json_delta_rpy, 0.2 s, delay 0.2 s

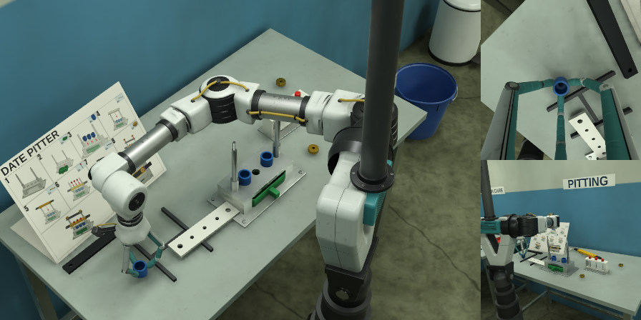R 507 145 39, 1 0 -100, 9 -100 0, 31, tips 0 -21 199, 19 11 199, -20 11 199. Base. Camera -115 945 1503, 27 -62 -74, -92 -39 0

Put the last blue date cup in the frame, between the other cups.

{"arm": {"position": {"x": -2.0, "y": -21.8, "z": 17.5}, "rotation": {"roll": 0.0, "pitch": 0.1, "yaw": 0.5}, "grip": 0.09}}
